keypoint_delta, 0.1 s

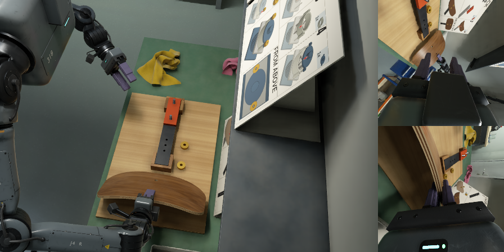R -71 1207 557, 14 57 81, 8 -82 57, 13. L -166 1116 955, 60 37 -70, 44 -89 -10, 50. Base. Camera 1349, 4 82 57, 100 -5 0

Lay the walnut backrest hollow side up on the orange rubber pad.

R487447525513513483510538472 L500500500 B500500500
